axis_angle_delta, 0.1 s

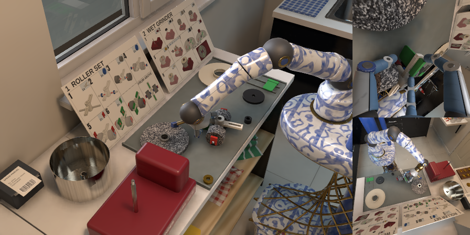R 466 280 942, 16 -67 -72, 19 -70 69, 66, tips 0 -43 147, 35 19 148, -35 20 147. Base. Camera -32 1269 1961, 39 -63 -67, -84 -54 1

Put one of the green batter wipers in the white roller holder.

position: -0.3 1.2 2.5; rotation: 0.77 0.59 0.24 0.1; gripper: 6.7; thumb: 0.0 0.1 0.0; index: 0.0 0.0 0.0; middle: -0.1 0.0 0.0
base: 0.0 0.0 0.0
